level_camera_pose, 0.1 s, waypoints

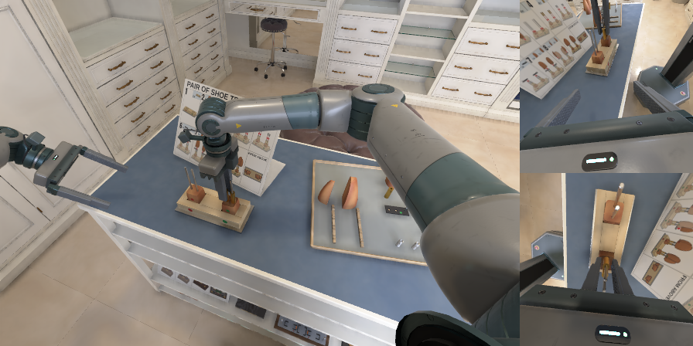R -100 570 466, 1 100 -1, 35 1 93, 25. L -425 547 474, 79 62 2, 2 0 -100, 128. Base. Head -19 46. Camera 681, 0 72 69, 100 0 0
R475642367501600499535501593025 L394637369579562502502500400128 B500500500 E500500

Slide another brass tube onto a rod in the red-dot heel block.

R475640367501600500536500593025
